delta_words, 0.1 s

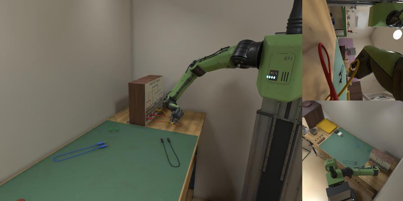R 131 419 978, -41 48 -77, 69 -38 -61, 0, tips 12 35 126, 17 56 127, 6 44 66, -10 42 58. Base. Camera 478, 0 28 96, 100 -1 0

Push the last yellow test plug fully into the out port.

R up 3 tipaway 0t504512497i501489497m500500500r500500499 B500500500
